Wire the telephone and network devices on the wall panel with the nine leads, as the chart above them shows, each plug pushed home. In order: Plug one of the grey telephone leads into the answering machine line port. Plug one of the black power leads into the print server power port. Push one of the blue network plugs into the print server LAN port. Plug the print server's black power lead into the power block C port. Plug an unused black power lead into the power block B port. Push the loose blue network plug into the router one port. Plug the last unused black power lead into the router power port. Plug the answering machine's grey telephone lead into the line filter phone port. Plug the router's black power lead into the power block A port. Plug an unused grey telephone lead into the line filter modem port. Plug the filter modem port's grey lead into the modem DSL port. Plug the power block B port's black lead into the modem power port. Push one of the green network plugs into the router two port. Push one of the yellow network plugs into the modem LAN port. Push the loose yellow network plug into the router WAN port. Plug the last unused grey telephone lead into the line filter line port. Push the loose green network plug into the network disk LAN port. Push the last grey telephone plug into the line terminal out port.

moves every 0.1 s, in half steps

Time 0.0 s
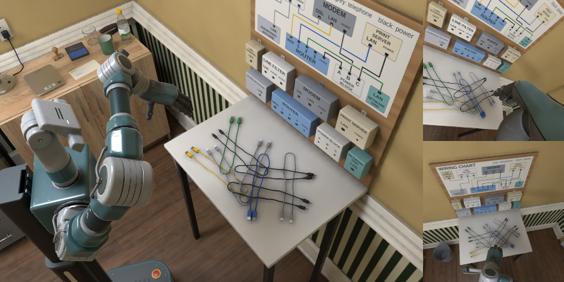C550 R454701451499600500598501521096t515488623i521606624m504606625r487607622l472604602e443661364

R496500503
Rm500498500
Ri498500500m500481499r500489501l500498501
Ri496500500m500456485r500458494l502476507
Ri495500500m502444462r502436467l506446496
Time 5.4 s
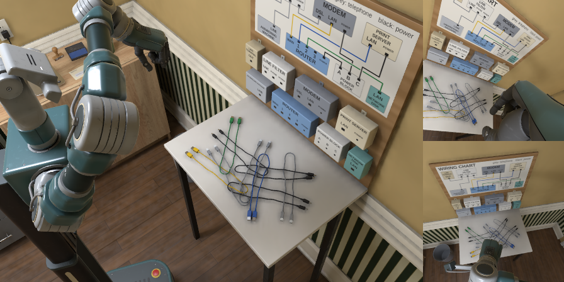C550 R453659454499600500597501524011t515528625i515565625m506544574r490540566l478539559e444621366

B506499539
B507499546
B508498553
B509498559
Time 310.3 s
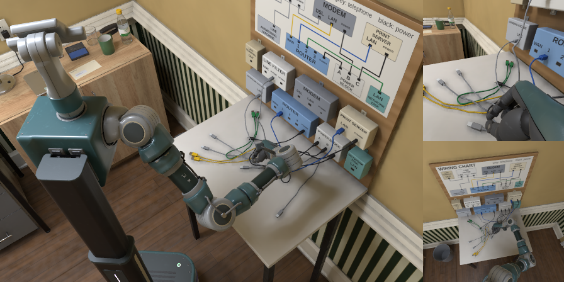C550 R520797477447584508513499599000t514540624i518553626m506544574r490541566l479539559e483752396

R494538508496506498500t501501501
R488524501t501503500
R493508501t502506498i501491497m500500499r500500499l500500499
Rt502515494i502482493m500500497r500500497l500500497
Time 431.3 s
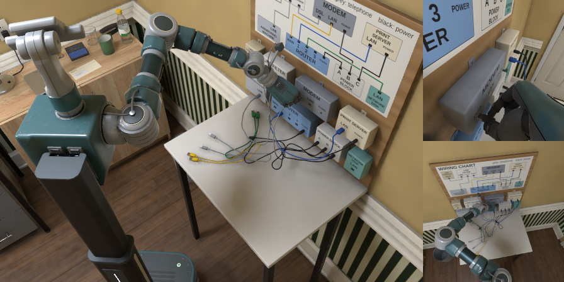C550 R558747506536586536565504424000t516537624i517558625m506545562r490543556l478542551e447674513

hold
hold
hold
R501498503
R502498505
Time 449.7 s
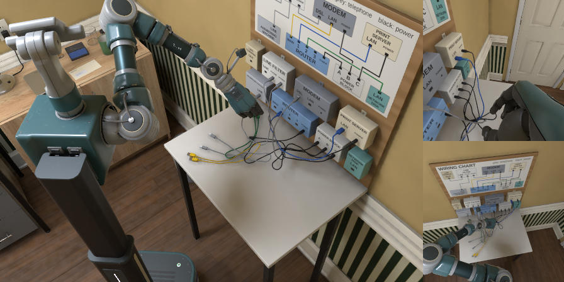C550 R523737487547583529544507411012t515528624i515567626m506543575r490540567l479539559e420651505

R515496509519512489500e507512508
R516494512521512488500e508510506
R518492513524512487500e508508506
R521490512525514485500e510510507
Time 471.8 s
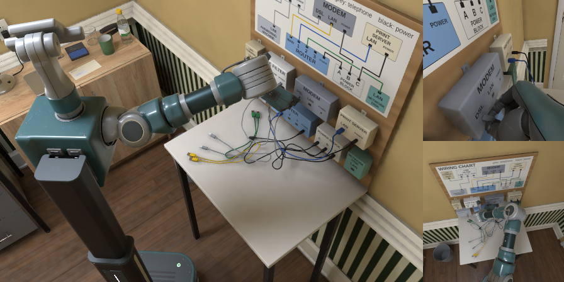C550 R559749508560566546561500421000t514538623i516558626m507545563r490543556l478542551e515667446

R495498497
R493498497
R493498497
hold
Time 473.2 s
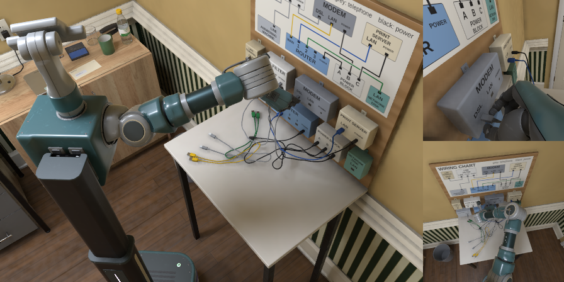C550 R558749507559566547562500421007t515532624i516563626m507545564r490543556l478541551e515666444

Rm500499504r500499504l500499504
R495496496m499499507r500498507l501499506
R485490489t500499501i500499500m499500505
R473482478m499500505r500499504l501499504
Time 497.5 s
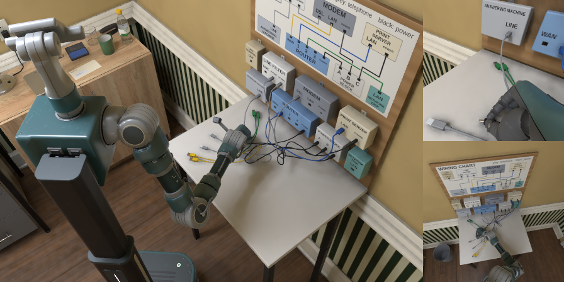C550 R500809514466588533569499572000t515541623i517553625m506546563r490543556l478541551e462768407

hold
hold
hold
hold
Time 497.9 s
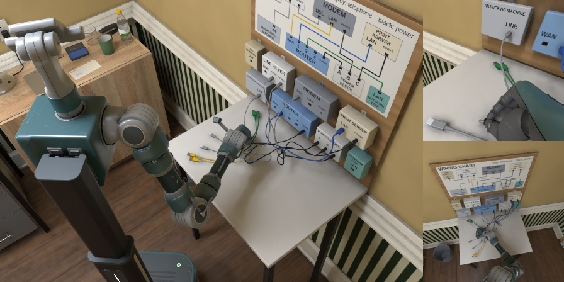C550 R500809514466588533569499572000t515541623i517552625m506546563r490543556l478541551e462768407

hold
Rt500512495i504480490
Rt500506498i502491496
Rt500499500i500501500
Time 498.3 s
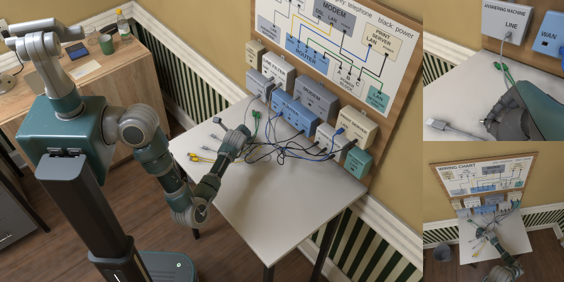C550 R500809514466588533569499572000t515540623i517553625m506546563r490543556l478541551e462768407

hold
Rt500498500i499502500
Rt499498500i499503500
Rt499496500i499505500
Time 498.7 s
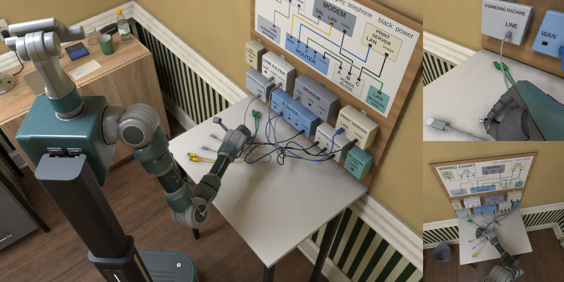C550 R500809514466588533569500572000t515538623i516555625m506546563r490543556l478541551e462768407

Rt500489501i499512500m500498504r500498504l500500503
Rt500487501i498513500m500497505l500499503
Rt500491501i498512500m500499505r500498507l501498506
Rt500498501i499503501m500500503r500500504l500499504
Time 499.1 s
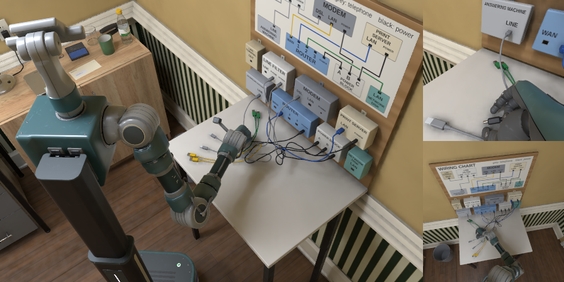C550 R500809514466588533569500572013t515527624i515567625m506543567r490541560l478540554e462768407

R498500499i500498501m500500502r500500503l500500503
R498504499t500502500m500500502r500500502l500500502
R498506499m500500502r500500502
Rm500500502r500500502
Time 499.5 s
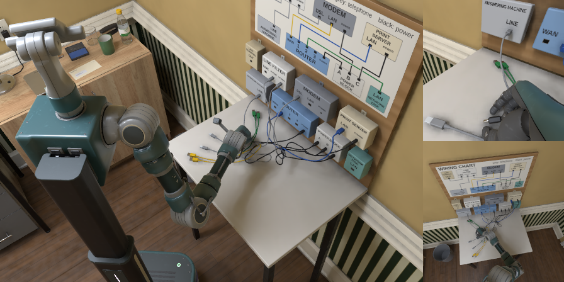C550 R500810514466588533569500572011t515528624i515566626m506543569r490541564l478540558e462768407

Rm500500502r500500502l500500501
Rm500500502
Rm500500502r500499501
Ri500499499m500500502l501499501
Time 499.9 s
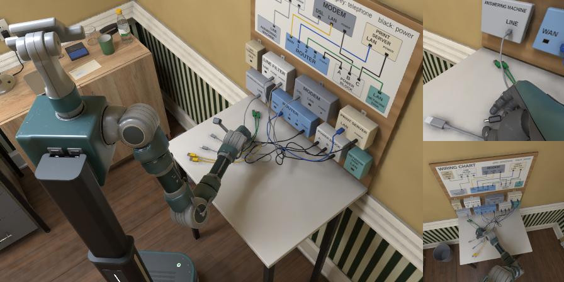C550 R500810514466588533569500572011t515528624i515566626m506543572r490541566l478540559e462768407

R498500499500498500500t500501500i500498499m500501503
R500498500500488500500
R504496502500476500500i500499500
R505496503500470500500
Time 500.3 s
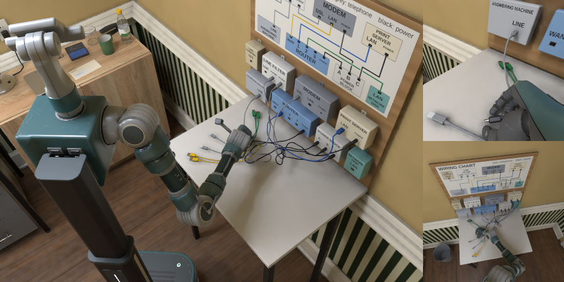C550 R500810514463588530563500578010t515529624i515564625m506544574r490540566l479539560e467766406

R504496502501468503500
R502494501501468503500
R502494501501468503500
R502494501503468504500
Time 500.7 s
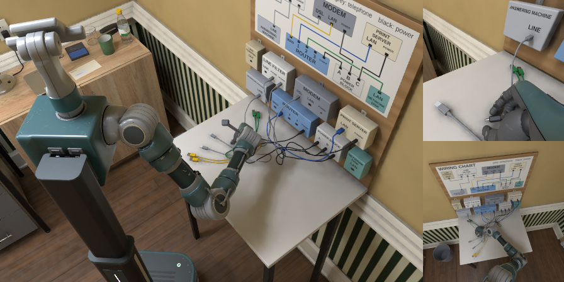C550 R501809514455587519541501591010t515529624i515564625m506544574r490540566l479539560e478760408

R504496500504470506500
R509494500503480504500
R509496500501490503500
R503502499
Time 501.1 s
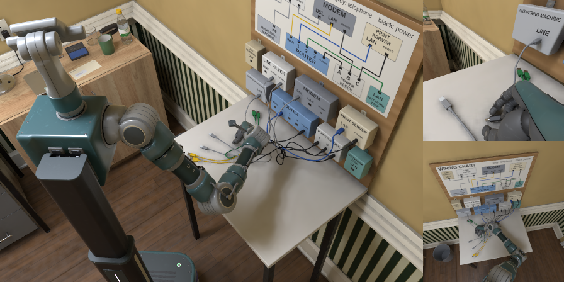C550 R503809514450586515529500596010t515529624i515564625m506544574r490540566l479539560e484758411

R501508498
R499510497
R498508499
hold
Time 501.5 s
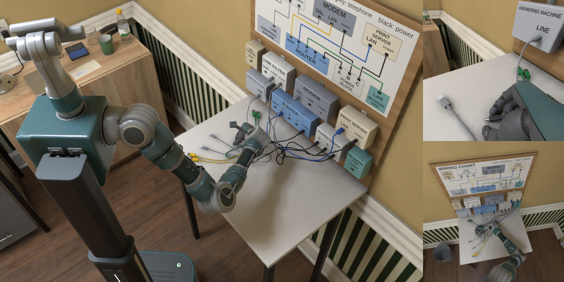C550 R503810514450586515529500596010t516529624i515564625m506544574r490540566l479539560e483758412

hold
hold
R496490498t499500500
R496476498501498498500
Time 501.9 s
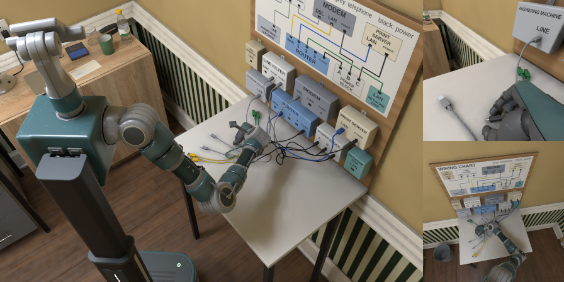C550 R503809514450586515529500596010t515529624i515564625m506544574r490540566l479539560e484758412

R498464499501490498500
R502460501500482500500
R510468502500474500500
R514484502500472500500
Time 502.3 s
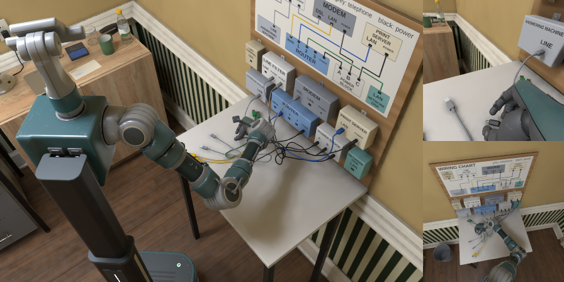C550 R504803514450586509518500598010t515529624i515564625m506544574r490540566l479539560e488755413

R513508501500476500500
R506528501500482500500
R501534498
R498528499
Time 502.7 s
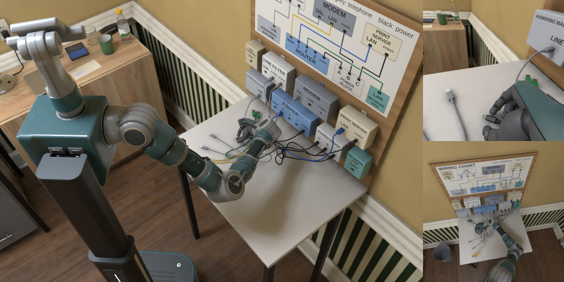C550 R506807514449586502505500600010t515529624i515564625m506544574r490540566l479539560e491754419

R496520498
R496514498
R497508496
hold
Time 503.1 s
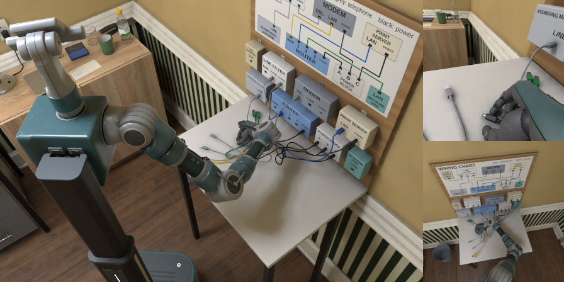C550 R506810514449586503505500600010t515529624i515564625m506544574r490540566l479539560e490755421

hold
R499500497504500500500
R500500496509500500500
R502500496509500500500
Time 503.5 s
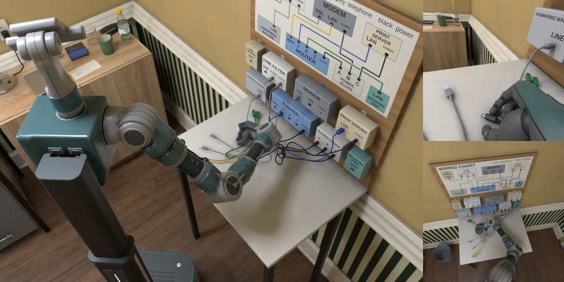C550 R507810514449586506505496600009t516530624i515564625m506544574r490540566l479539560e489756420

hold
hold
R499502497t497499500
Rt498504500i500496500
hold
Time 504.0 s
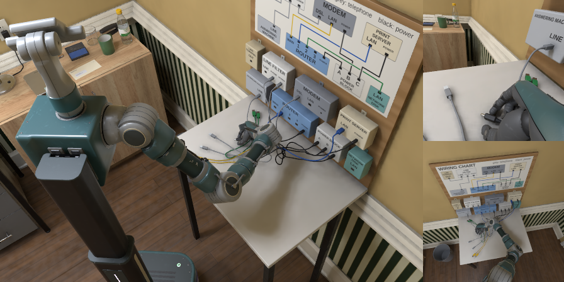C550 R507810514449586507505495600009t517530624i515564625m506544574r490540566l479539560e489756420

R498502499i500496500
Rt498504500i501496500
Rt498504500i501496500
Rt498504500i501495500
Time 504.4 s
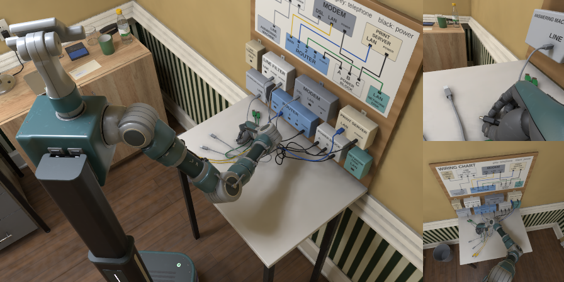C550 R507810514449586507505495600003t517533625i516559625m506544574r490540566l479539560e489756420

Rt498505500i500495500
Rt498506498i500495498m500500499
Rt499515495i502486495m500500497r500500498l500500498
Rt500523491i504478491r500500497l501500497
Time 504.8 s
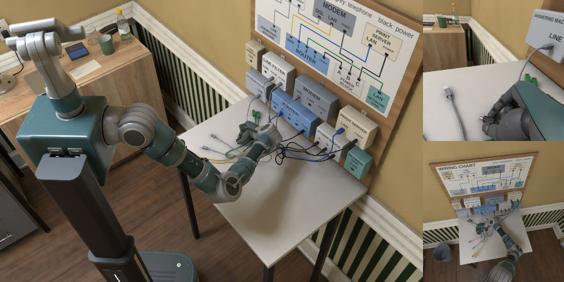C550 R507810514449586507505495600000t517535625i516557625m506544573r490540566l479539559e489756420

R496504498t500524491i504477491m500500497
R496504498m500500497r500500497l501501497
R496502498i504478490m500500497r500500497
R493494501m500500497l500500498
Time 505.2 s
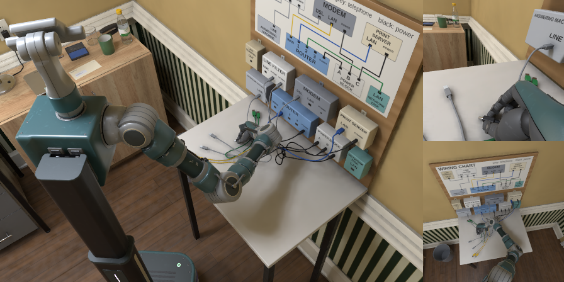C550 R507810514449586507505495600000t518537624i517557626m506544570r490540562l479539556e489756420

R490480502i504477490m500500497r500500497l500500498
R488464503498502499500t500520493i504480492m500500497l500500498
R487450500497508496500t499513496i502487495m500500497r500500497l500501498
R482440496494516495500t499511497i502488496m500500497r500501497l500501498
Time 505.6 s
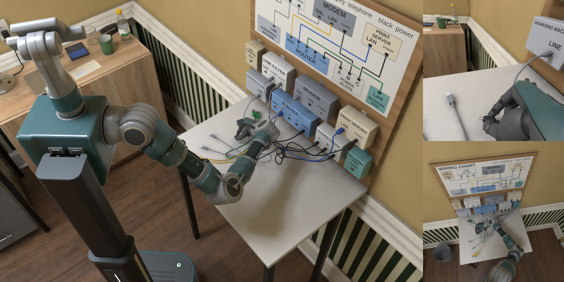C550 R505804515450586507507496600000t517536625i516557626m507544566r491540559l479540553e489755417

R477432492490524493500m500500497
R476424486487530490500t500514495i502486495m500501498l500501499
R482424483487532490500t501516494i503484494r499501499l500501499
R488430479489534490500t501518493i503482492
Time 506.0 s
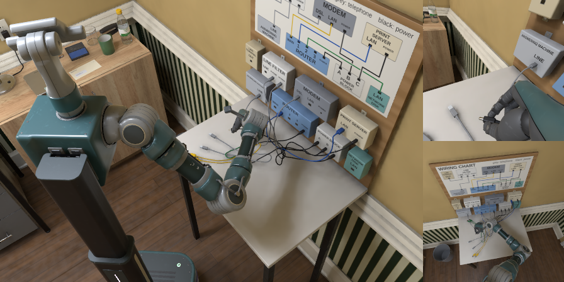C550 R502791513457590508524502597000t516536625i516557626m507545563r491541557l479541552e491750406

R495448482490528493500t501520493i504479492r499502499
R495474491t501522491i504478490
R498494499498504499500t501523491i504477490
Rt501516494i503482493m500500499
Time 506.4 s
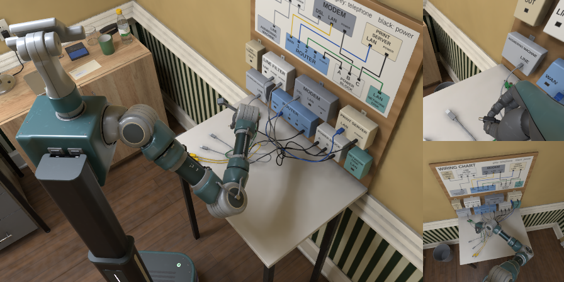C550 R501783510462592510539506592000t515537624i517557626m507545563r490542556l478541551e492748403

Rt501511497i501488496
R496498498
hold
hold
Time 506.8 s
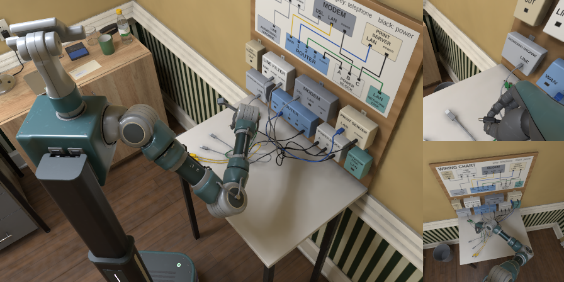C550 R501783510462592510539506592000t515536625i517557626m507545562r490543556l478541551e492748403

hold
hold
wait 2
R501482489t503512496
R507462481500504500500
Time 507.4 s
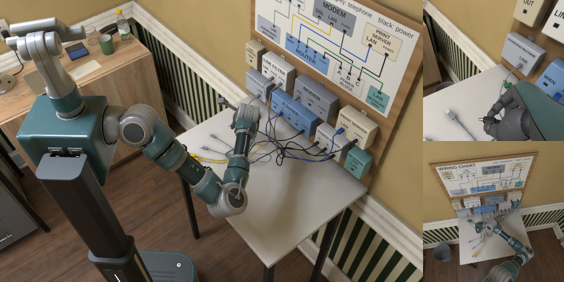C550 R502781509462592510539506592000t515536625i517557626m507545562r490543556l478541551e492748403

R511448472499514502500
R513444468501524503500
R514446467502532505500
R515448467502536505500t502513496i501485495
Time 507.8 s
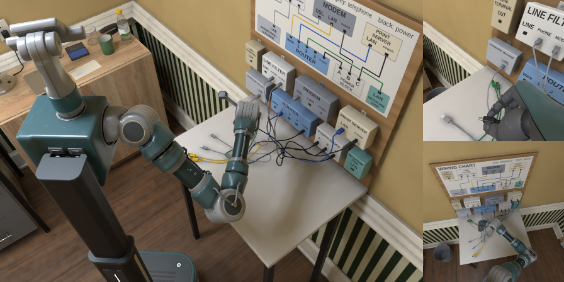C550 R505770503462591518555507583000t516536625i517557626m507545562r490543556l478541551e490747397

R517452468500538504500t502516495i502483494
R519456469500540504500t503518494i503481492
R520462472502540505500t503520493i504479491
R519466474503538504500t503522492i504477490
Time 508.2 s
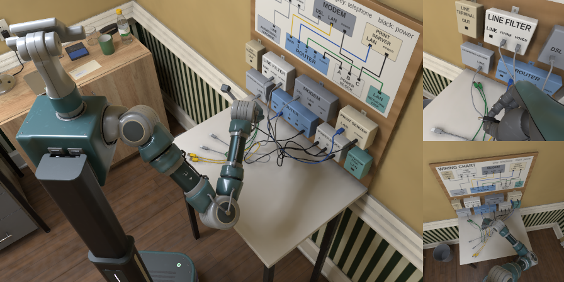C550 R510761497466589530576508564000t516536625i516557626m507545562r490543556l478541551e486748394

R521468474503538504500t503523491i504477490
R521470474503538504500t502517494i503483493
R521472474503538504500t502511496i502488496
R521474474503538504500
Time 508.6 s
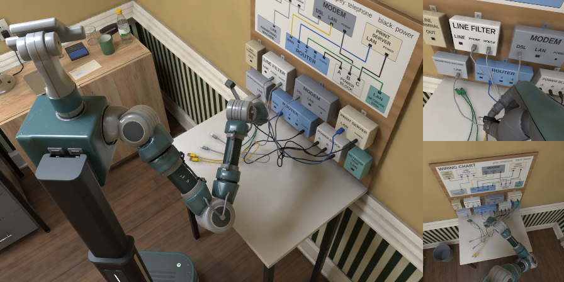C550 R515755492473588540591509541000t516536625i516557626m507545562r490543556l478541551e483751393

R522476477503540504500
R524476478503540504500e498506504
R524478478504538502500t502512496i502486495
R524480478504538502500t502511497i502487496
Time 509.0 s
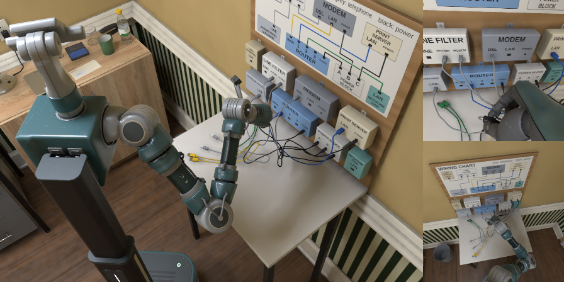C550 R521750488484586549598510514000t516536625i516557626m507545562r490543556l478541551e481752394

R525482479504538502500
R526482481505538503500
R528484482504540502500
R528486482504540502500
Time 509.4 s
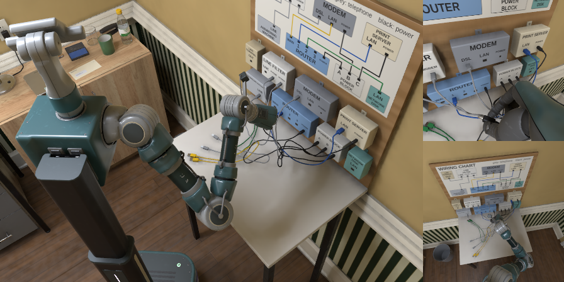C550 R527747485496584554599512490000t516536625i516557626m507545562r490543556l478541551e482754398

R530490483504538500500t501513496i502487495e510500516
R532490484504538500500
R532492484504540500500t501515495i503485494
R530492488504536500500t501517494i503483493
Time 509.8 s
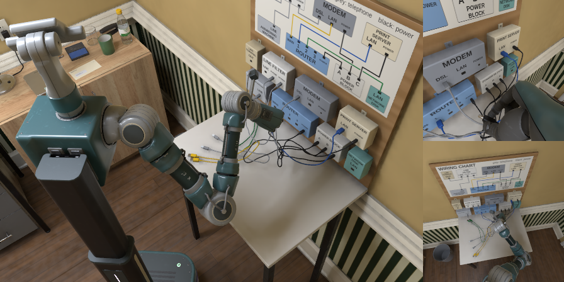C550 R535745481511582556592513463000t517536625i516557626m507545562r490543556l478541551e484754402

R519496493503522499500t501519493i503481492
Rt501517494i503483493
R499498497498502499500t500511496i502488496
hold
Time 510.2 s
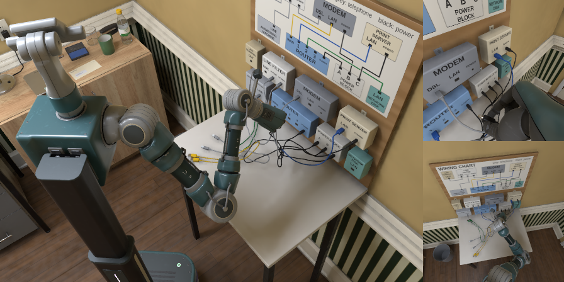C550 R538744480517581555588513454000t517536625i516557626m507545562r490543556l478541551e485755404

hold
hold
hold
R497500501
hold
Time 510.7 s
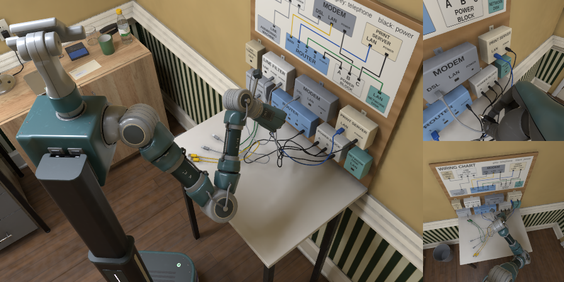C550 R538744480517581555588513454000t516536625i516557626m507545562r490543556l478541551e485755404

hold
R496498500
hold
hold
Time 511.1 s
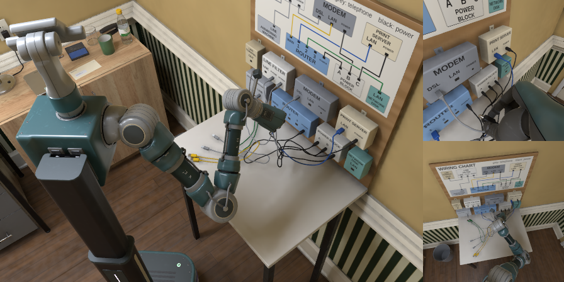C550 R538744481517581555588513454000t516536625i516557626m507545562r490543556l478541551e485755405

hold
hold
hold
hold
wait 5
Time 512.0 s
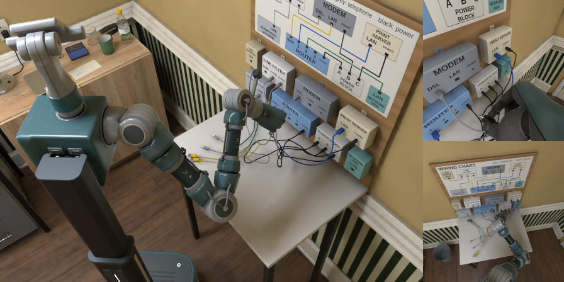C550 R538744481517581555588513454000t516536625i516557626m507545562r490543556l478541551e485755405

hold
R513498495503516499500
R531498490504532500500
R540498490505538498500e518496524
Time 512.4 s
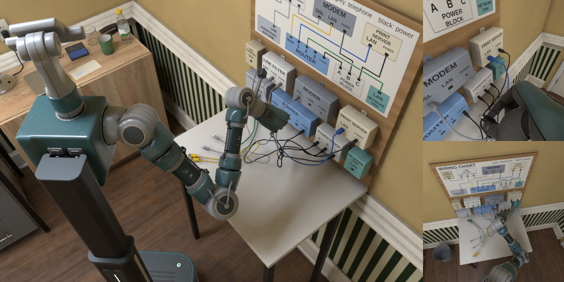C550 R542744479525580554580514442000t516536625i516557626m507545562r490543556l478541551e486755407

R541498488505540498500e518492524
R543500489504540497500e518492528
R546500491504540497500e520492532
R550502493504538497500e521492534
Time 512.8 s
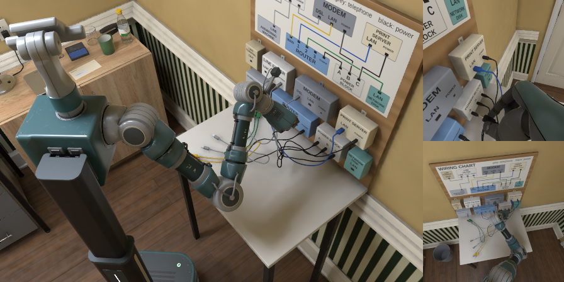C550 R553744477541578547561515422000t516536625i516557626m507545562r490543556l478541551e490753413

R553504496504538497500e524490538
R550508506504534497500e523488540
R547510518504528497500e522486542
R540510523502518496500t500513496i503485494
